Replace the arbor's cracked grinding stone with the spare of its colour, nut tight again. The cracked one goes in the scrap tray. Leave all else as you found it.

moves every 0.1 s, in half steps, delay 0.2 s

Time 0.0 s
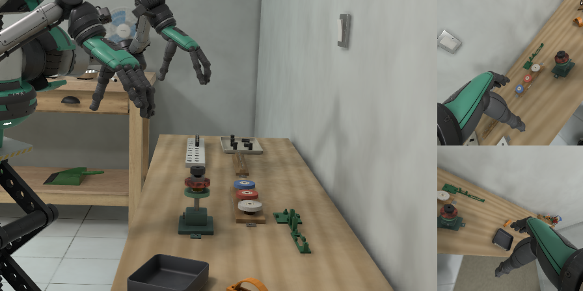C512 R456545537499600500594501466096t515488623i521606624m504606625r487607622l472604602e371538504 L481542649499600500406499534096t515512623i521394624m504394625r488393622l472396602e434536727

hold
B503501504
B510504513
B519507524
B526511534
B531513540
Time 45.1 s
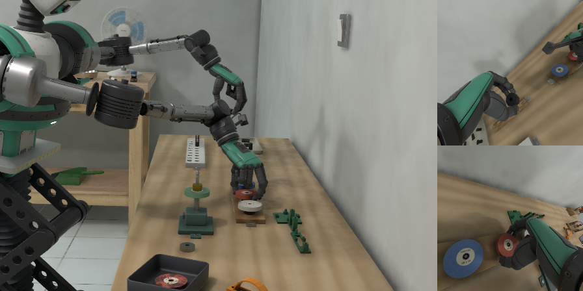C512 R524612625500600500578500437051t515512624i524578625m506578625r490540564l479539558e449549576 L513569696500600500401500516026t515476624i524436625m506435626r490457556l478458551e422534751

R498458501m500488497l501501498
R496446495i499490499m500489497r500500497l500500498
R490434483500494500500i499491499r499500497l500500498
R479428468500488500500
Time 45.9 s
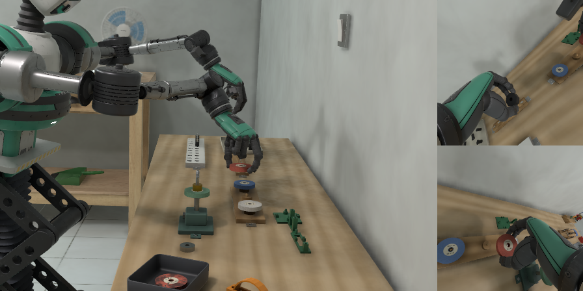C512 R518591618501600500584499445051t515511624i524577626m506576626r490541558l479540552e450540562 L513569696500600500401500516026t515476624i524436625m506435626r490457556l478458551e422534751

R445446424498476501500
R445448424498478501500
R443458420500478503500r500501499
R443472420500478503500
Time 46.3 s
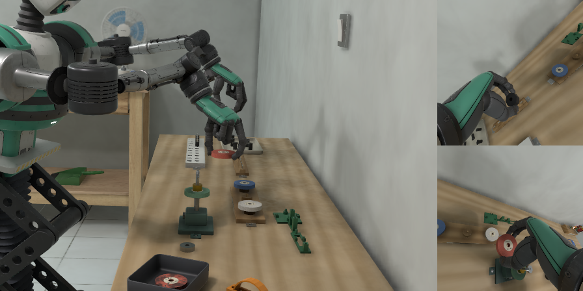C512 R506579601501600500592499460051t515511624i524577626m506577626r490542557l478541551e442536539 L513569696500600500401500516026t515476624i524435625m506435626r490457556l478458551e422533751

R450490430500482500500
R460506443500486500500
R475520464500492503500
R490526483
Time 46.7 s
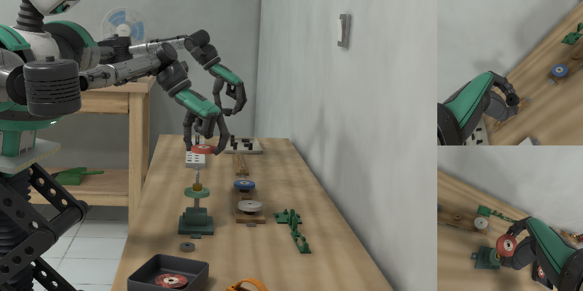C512 R495575586501600500596499473051t515511624i524577626m506577626r490542556l478542551e428534520 L513569695500600500401500516026t515476624i524435625m506435626r490457556l478458551e422533751

R496520495
hold
R500500500
hold
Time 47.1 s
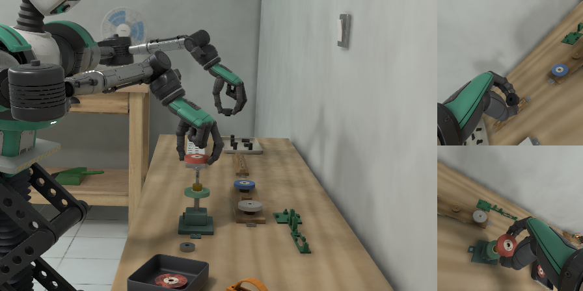C512 R492579583500600500597500476051t515511624i524577626m506577626r490542556l478542551e422536515 L513569696500600500401500516026t515476624i524435625m506435626r490457556l478458551e422534751

hold
R502510499
R503520498
R502522496
R500518497
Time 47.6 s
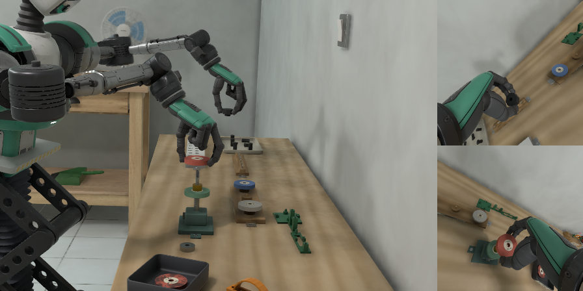C512 R493581582500600500597500476051t515511624i524577626m506577626r490542556l478542551e422536516 L513569696500600500401500516026t515476624i524435625m506435626r490457556l478458551e422533751

R500512500
R500508500
R500506500
R500506500
